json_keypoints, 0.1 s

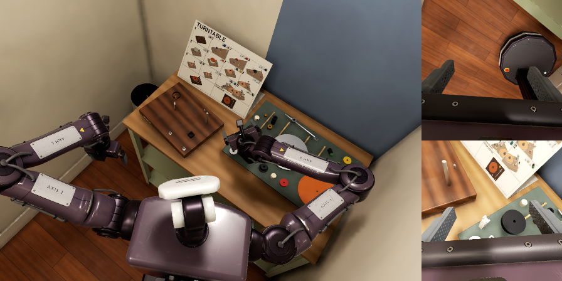R 556 -99 186, 78 20 -60, 45 -84 30, 110. L 327 367 191, 0 0 -100, 0 -100 0, 110. Base. Camera -111 -23 1293, 47 2 -88, 16 -99 6
{"right": {"points": [463.0, -123.0, 258.3, 527.2, -44.7, 166.8, 585.2, -154.3, 206.1]}, "left": {"points": [327.7, 367.1, 311.2, 327.4, 301.9, 191.3, 327.5, 431.9, 191.1]}, "base": [0.0, 0.0, 0.000]}

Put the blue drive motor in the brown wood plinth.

{"right": {"points": [473.5, -122.6, 271.3, 523.9, -46.5, 169.9, 590.7, -151.4, 207.7]}, "left": {"points": [327.7, 367.3, 311.1, 327.5, 302.2, 191.2, 327.6, 432.2, 191.0]}, "base": [-0.1, 0.0, 0.000]}
